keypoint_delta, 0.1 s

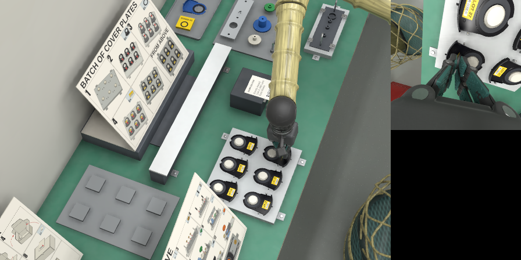R 209 1670 997, 11 99 7, -92 8 39, 8. Base. Camera 1716, -3 84 54, 100 4 0

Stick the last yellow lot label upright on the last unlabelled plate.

R503502497497500502489499506 B500500500
